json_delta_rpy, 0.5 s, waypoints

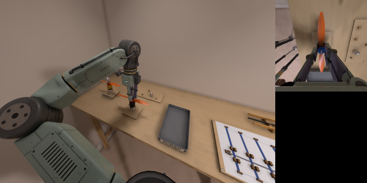R 601 183 127, -1 0 -100, 99 -15 -1, 22. Base. Head 18 37. Camera 238 27 462, 75 25 -61, 32 -95 0

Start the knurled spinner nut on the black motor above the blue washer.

{"arm": {"position": {"x": 1.2, "y": -0.6, "z": 12.0}, "rotation": {"roll": 0.0, "pitch": 0.0, "yaw": 0.5}, "grip": 0.26}, "base": {"forward": -0.2, "left": 0.0, "turn_left": 0.0}}
